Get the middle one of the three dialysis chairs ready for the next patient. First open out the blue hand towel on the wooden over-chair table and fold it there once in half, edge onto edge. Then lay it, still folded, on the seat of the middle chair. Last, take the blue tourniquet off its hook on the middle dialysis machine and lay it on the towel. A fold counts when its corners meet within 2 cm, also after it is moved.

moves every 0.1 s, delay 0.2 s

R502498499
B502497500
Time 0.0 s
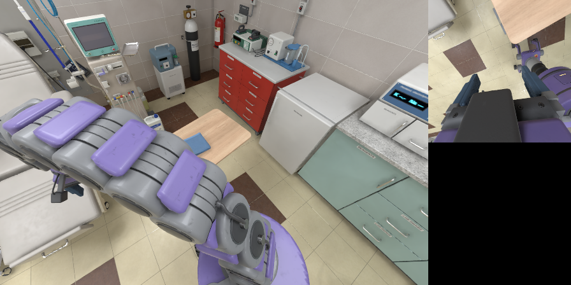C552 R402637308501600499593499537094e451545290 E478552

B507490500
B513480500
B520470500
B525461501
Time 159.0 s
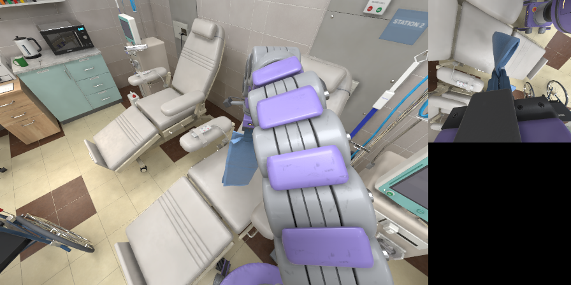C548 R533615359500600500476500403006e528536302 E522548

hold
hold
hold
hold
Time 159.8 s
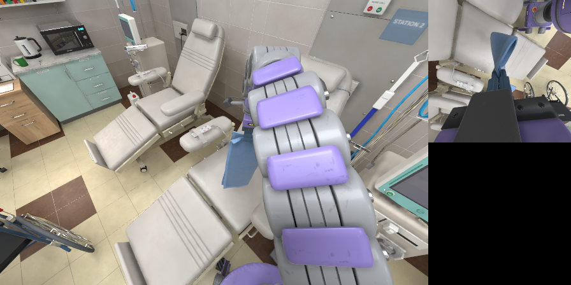C548 R533615359500600500476500403006e528536302 E522548

hold
hold
hold
hold
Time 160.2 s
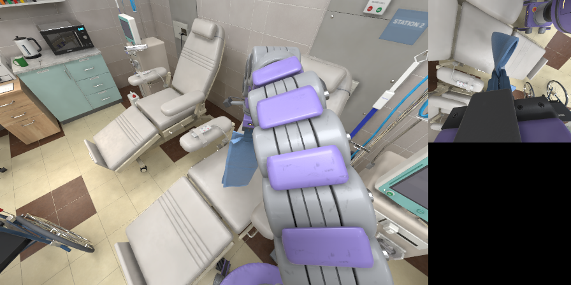C548 R533615359500600500476500403006e528536302 E522548

hold
hold
hold
hold
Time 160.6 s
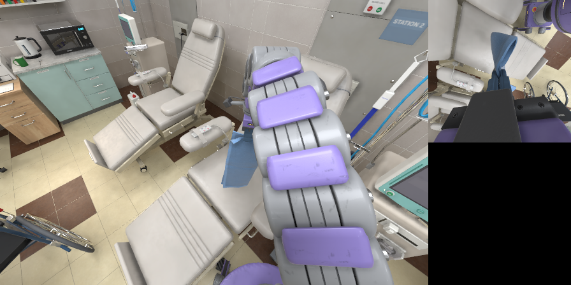C548 R533615359500600500476500403006e528536302 E522548

hold
hold
hold
hold
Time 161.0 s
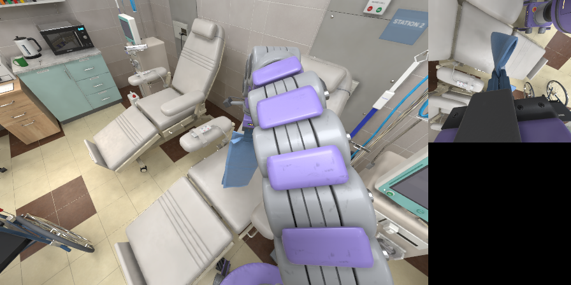C548 R533615359500600500476500403006e528536302 E522548

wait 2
R501500498
R501504498e500507502
R500511498e500514502
R501518499e500520502
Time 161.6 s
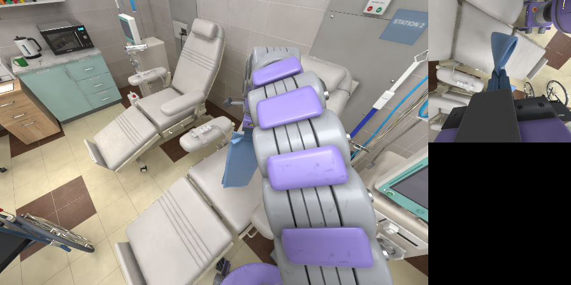C548 R533616359500600500476500403006e528536302 E522548

R501522499e500522503
R501522498e500522502
R500521498e500522502
R500519498e500522502
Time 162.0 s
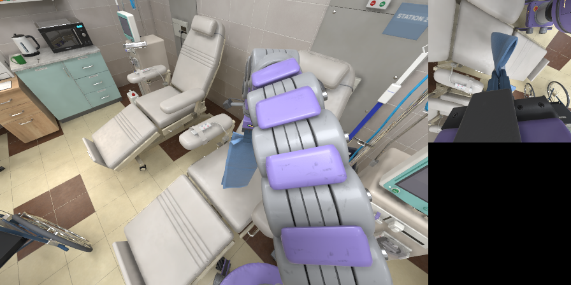C548 R533617359500600500476500403006e528535302 E522548

R501518499e500522501
R501519499e500522502
R501519498e500521502
R501518498e500520501
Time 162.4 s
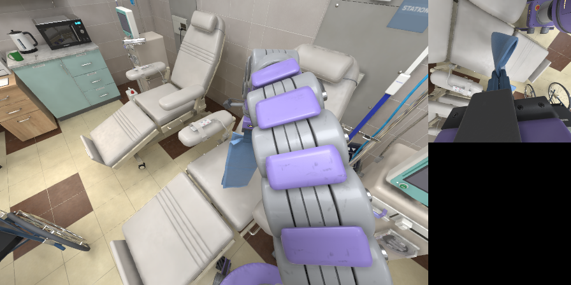C548 R533617359500600500476500403006e528535302 E522548

R501517498e500520501
R501517499e500521502
R500516499e501520502
R500512498e501518500
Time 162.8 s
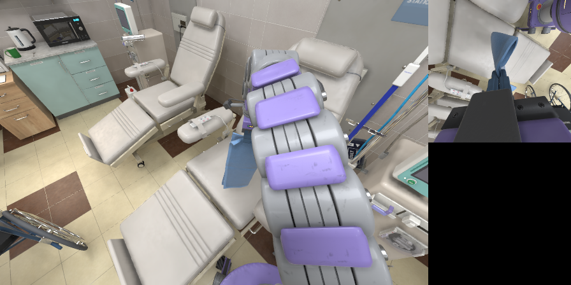C548 R533617359500600500476500403006e528536302 E522548

Re501510500
R501499498
hold
hold
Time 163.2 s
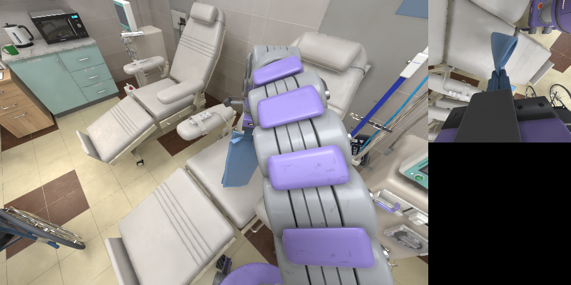C548 R533615359500600500475500403006e528536302 E522548

hold
hold
hold
hold
hold
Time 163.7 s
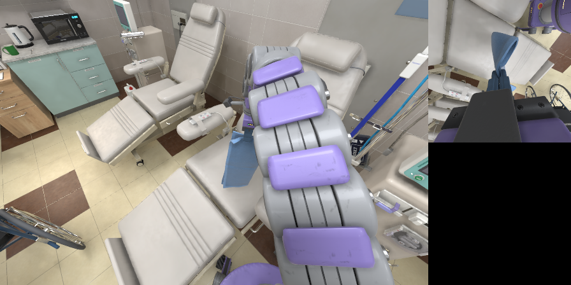C548 R533615359500600500476500403006e528536302 E522548

R502504520506500499500
R504510542512499497500
R505513551515499496500
R505512549516499497500
R505511549516500497500
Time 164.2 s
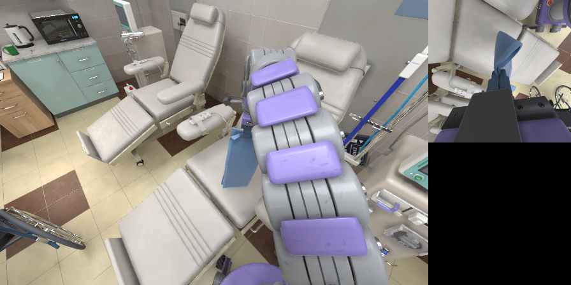C548 R533618368502600508476508403006e528539306 E522548

R505512550516500496500
R505512550516499496500
R504510549516499497500
R504510549517499497500
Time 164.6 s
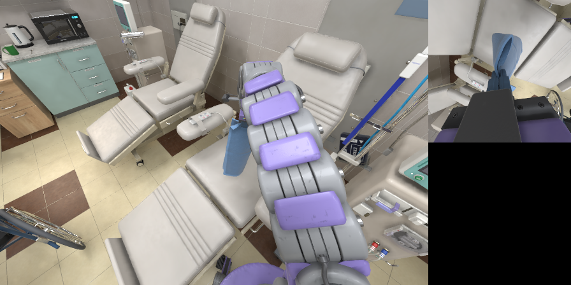C548 R535624390507596529477530407006e528547314 E522548

R505511549517500497500
R505509548516500496500
R504510549516499496500
R504510550517499497500
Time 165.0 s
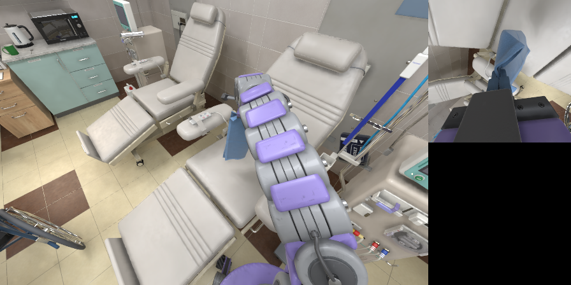C548 R537629412511586549480550416006e530557323 E522548

R504510548517499497500
R503508549517499497500
R503510547516499497500
R503508543515499497500
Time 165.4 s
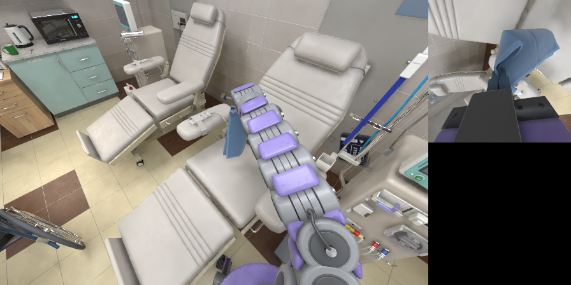C548 R539634434516573567484568429006e534573333 E522548

R502506539514499497500
R502511522510499498500
R499525493502498500500
R497536470495498501500e492493489
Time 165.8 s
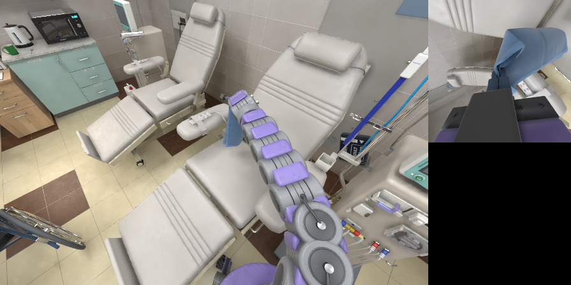C548 R540639453518558579488581443006e538592344 E522548

R498538463493499501500
R497539463492499501500
R497540463491499501500
R496539464491499502500
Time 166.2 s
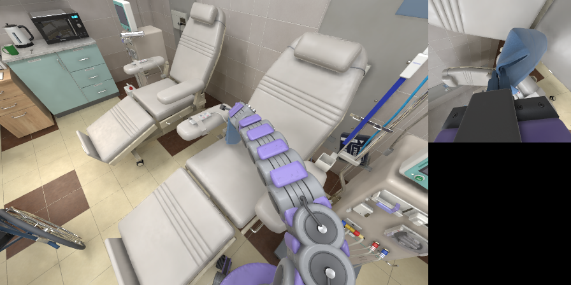C548 R539654445516561578488579440006e535591340 E522548

R496540464491499502500
R496539464491498502500
R497539463490499501500
R495539464490499501500
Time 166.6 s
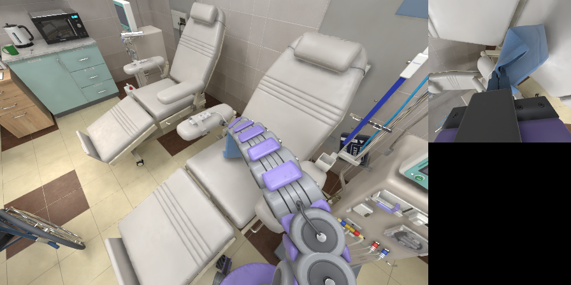C548 R537672429513570570488571431006e530591336 E522548

R496540463491499502500
R497540463491499502500
R496539464491498501500
R496540463490498501500
